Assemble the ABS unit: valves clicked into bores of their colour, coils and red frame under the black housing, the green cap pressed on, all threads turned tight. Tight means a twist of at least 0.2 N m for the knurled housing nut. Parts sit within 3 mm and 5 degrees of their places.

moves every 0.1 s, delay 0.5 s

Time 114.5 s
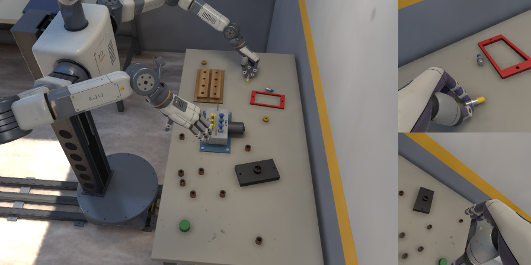C551 R492696411500600500599500484096t515488623i521606624m504606625r487607622l472604602e391650380 L559785571493593463401500517000t516464624i516444626m506455563r490457556l478458551e469709624

L499501495515500497500t500505500i499494500m500501504l500501503
L499500494519500496500i500497500m500501507r500501506l501502505
L499500494520500497500m500500504l500500503
L499500494520500497500m500499504r500501504l500500503
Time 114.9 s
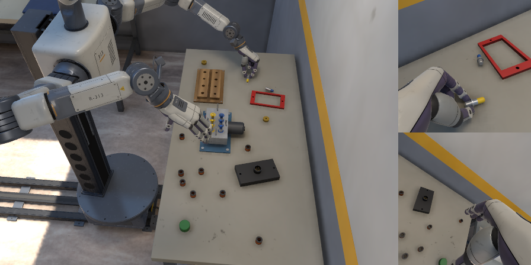C551 R492696411500600500599500484096t515488623i521606624m504606625r487607622l472604602e391650380 L559785571493593463401500517004t515467625i516441626m506455563r490457556l478458551e469708624

L500500494520500496500m500500502r500501503l500500502
L499501495519500496500m500500502r500500502e510494488
L499501495519500496500m500500502r500500502e513494484
L500501495520500497500i500501500m500500502l501500501e514497482
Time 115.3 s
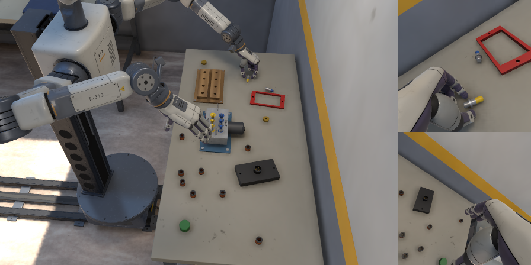C551 R492696411500600500599500484096t515488623i521606624m504606625r487607622l472604602e392650380 L558785570497598483401500517013t515473624i515434626m507457569r490459561l478460556e472702621

L500502494520500497500e513500482
L499502494520500497500m499500501e513501481
L499503494519501497500t500499500l500501501e514501478
L499503495519501497500e516500474
